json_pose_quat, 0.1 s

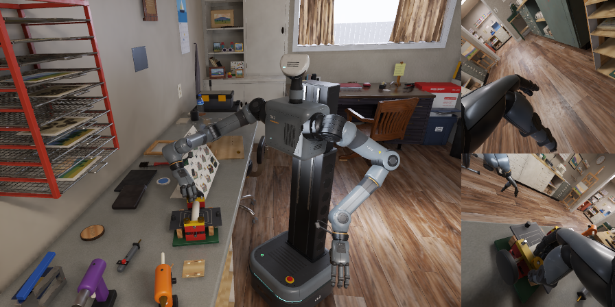R 593 -112 862, 0 0 -100, 2 100 0, 32, tips 17 23 124, 26 71 124, 6 71 124, -13 40 67. L 241 435 635, 0 0 -100, -71 -70 0, 96, tips 17 13 122, 29 -106 123, 6 -107 125, -18 -107 121. Base. Camera 1057 925 1568, -51 -76 -41, -82 57 -4
{"right": {"position": [0.593, -0.112, 0.862], "rotation": [0.000, 0.012, 1.000, -0.001], "gripper": 0.032, "thumb": [0.017, 0.023, 0.124], "index": [0.026, 0.071, 0.124], "middle": [0.006, 0.071, 0.124], "ring": [-0.013, 0.040, 0.067]}, "left": {"position": [0.241, 0.435, 0.635], "rotation": [0.002, 0.923, -0.385, 0.000], "gripper": 0.096, "thumb": [0.017, 0.013, 0.122], "index": [0.029, -0.106, 0.123], "middle": [0.006, -0.107, 0.125], "ring": [-0.018, -0.107, 0.121]}, "base": [0.000, 0.000, 0.000]}

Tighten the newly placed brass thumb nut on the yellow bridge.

{"right": {"position": [0.593, -0.111, 0.864], "rotation": [0.000, -0.036, 0.999, -0.001], "gripper": 0.031, "index": [0.025, 0.071, 0.124], "middle": [0.006, 0.071, 0.125]}}
